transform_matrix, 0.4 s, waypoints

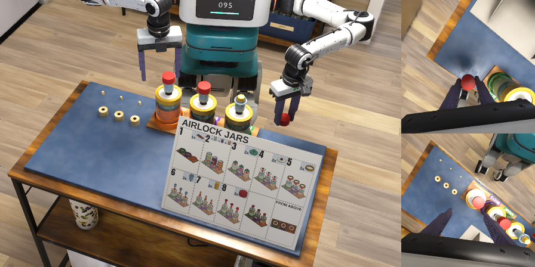R 455 -199 271, 0 0 -100, -22 98 1, 95. L 492 211 140, 0 0 -100, 46 -89 0, 41. Base. Camera 1689 -67 1318, -69 0 -73, -4 100 4
right matrix: -0.976 -0.218 -0.002 0.455 -0.218 0.976 0.005 -0.199 0.001 0.005 -1.000 0.271; gripper: 0.095
left matrix: 0.888 0.459 0.000 0.492 0.459 -0.888 -0.001 0.211 0.000 0.001 -1.000 0.140; gripper: 0.041
base: 0.000 0.000 0.000

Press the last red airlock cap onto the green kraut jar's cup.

right matrix: -0.976 -0.218 0.004 0.492 -0.218 0.976 0.001 -0.278 -0.004 0.000 -1.000 0.244; gripper: 0.128
left matrix: 0.888 0.459 -0.002 0.491 0.459 -0.888 0.000 0.154 -0.002 -0.001 -1.000 0.226; gripper: 0.028
